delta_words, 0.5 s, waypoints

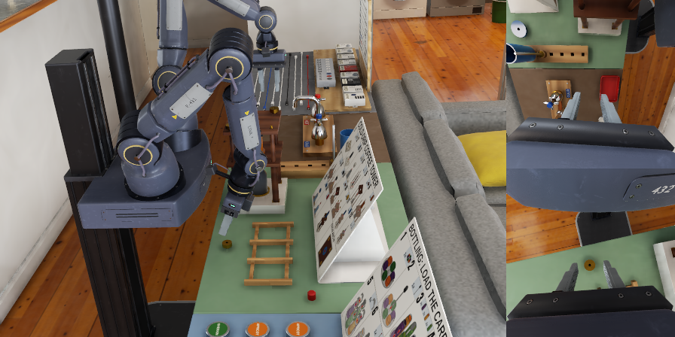R -135 862 1333, -36 93 8, 21 0 98, 48. L 8 651 1817, 0 100 0, -99 0 16, 38. Base. Camera 933, -3 46 89, 100 7 0

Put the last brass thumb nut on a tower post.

R left 3 down 17 near 8 tipaway 0 L right 0 tipaway 0 B500500500
